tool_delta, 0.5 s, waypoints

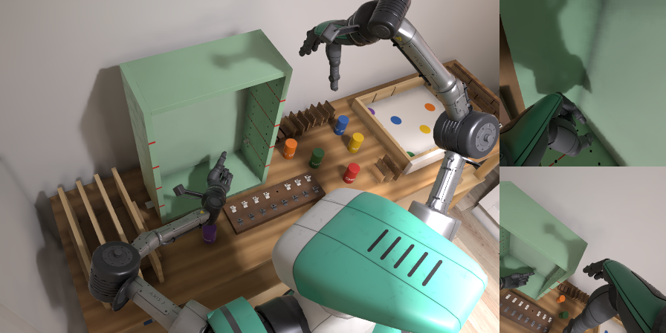R 208 568 673, 0 100 0, -46 0 89, 96, tips 15 -12 123, 21 106 124, 4 106 125, -13 107 122, -28 104 102. L 16 1009 740, 28 -25 93, 16 -94 -30, 10, tips 15 -29 124, 15 -64 126, 7 -44 74, -10 -40 66, -22 -39 59. Base. Camera 1126, 8 81 57, 99 -10 0

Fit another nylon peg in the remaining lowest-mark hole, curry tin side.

L490504478518544452499t500500500i500500500m500500499r500500500l500500499 B500500500
